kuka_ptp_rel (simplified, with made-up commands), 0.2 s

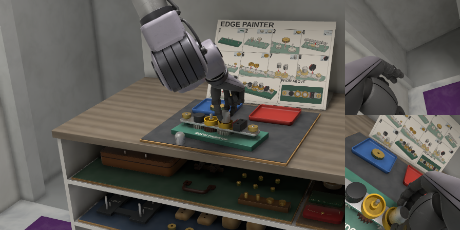R joints -26 25 104 -4 -49 49, 335 -442 87, 0 0 -100, 87 -49 0, 31, tips 15 25 124, 23 71 125, 5 72 124, -11 40 66, -27 37 59. L joints 22 23 85 23 -70 -2, 592 425 230, 0 0 -100, -100 0 0, 96, tips 15 12 123, 26 -105 124, 5 -106 125, -16 -106 122, -40 -102 103. Torso joints 623. Base. Camera -985 -478 599, 92 13 -36, 11 -99 -7

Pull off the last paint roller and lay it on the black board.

R: PTP_REL {A1 0.09, A2 -0.14, A3 -0.58, A4 -0.11, A5 0.50, A6 -0.04}
R: GRIP(26.8)
R: SET_thumb({thumb_x 0.5, thumb_y 6.5, thumb_z -0.5})
R: SET_index({index_x 0.0, index_y -3.4, index_z -0.2})
R: SET_middle({middle_x 0.0, middle_y -3.5, middle_z -0.2})
R: SET_ring({ring_x 0.0, ring_y -1.0, ring_z 0.8})
